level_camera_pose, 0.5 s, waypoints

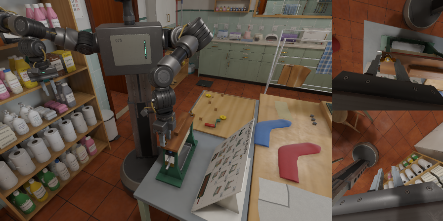R -569 384 767, 0 100 0, -83 0 -56, 24. L -17 529 568, 0 100 -1, 47 0 88, 40. Base. Camera 1614, -1 55 83, 100 3 0
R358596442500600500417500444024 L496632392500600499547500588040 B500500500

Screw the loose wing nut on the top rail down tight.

L496632392500600499547500588054
